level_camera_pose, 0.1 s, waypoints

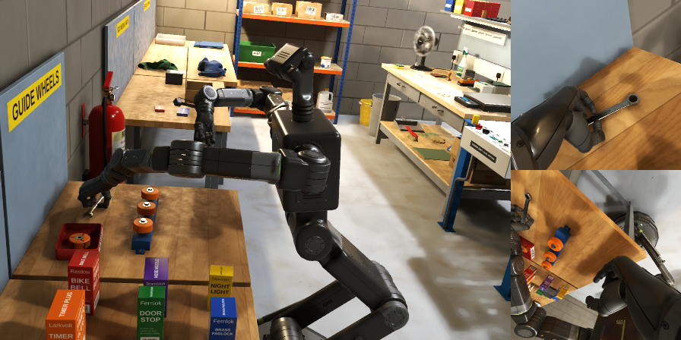R -131 589 1742, 10 0 -99, 0 100 0, 17, tips 15 24 124, 15 70 125, 7 43 74, -10 40 66, -21 39 59. L -440 786 1554, -2 99 17, 100 2 -2, 6, tips 18 -32 106, 19 -60 108, 7 -45 64, -10 -42 57, -22 -41 52. Base. Camera 782, 4 36 93, 100 -10 0
R467647685510500401500600500017t500500500i500500500m500500500r500500500l500500500 L390697638498599517600502498006t500500500i500500500m500500500r500500500l500500500 B500500500

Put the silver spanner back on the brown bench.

R467647686510500400501600500018i500501500m500501499r500500499 L390690638499599517600502497017t499506500i499490500m500501508r500501504l501503505 B499500500
